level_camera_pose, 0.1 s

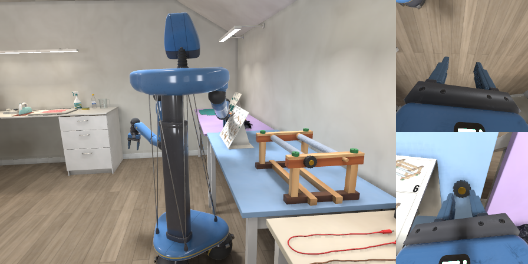R 239 489 2253, 0 100 0, -33 0 94, 36. L -550 585 1997, -18 98 12, -98 -18 -1, 60. Base. Camera 1371, -1 23 97, 100 3 0
R560622813500600500467500594036 L362646749482598512402482499060 B500500500

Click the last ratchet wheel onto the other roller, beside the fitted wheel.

R560628813500600500467500594036
